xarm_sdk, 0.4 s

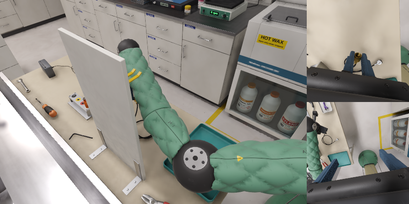R 825 99 1383, 0 0 -100, 0 -100 0, 110. L 940 381 939, -14 11 -98, -59 -81 -1, 19. Camera 412 782 1518, 53 -50 -69, -73 -68 -6
right.set_servo_cartesian([825.2, 99.5, 1383.2, 179.9, 0.1, 0.0])
right.set_gripper_position(850)
left.set_servo_cartesian([940.1, 380.9, 938.9, -179.6, 10.4, -36.3])
left.set_gripper_position(144)

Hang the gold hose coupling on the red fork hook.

right.set_servo_cartesian([825.0, 99.5, 1383.4, 179.8, 0.1, 0.0])
left.set_servo_cartesian([934.6, 339.4, 1000.8, -180.0, 1.7, -21.2])
left.set_gripper_position(0)
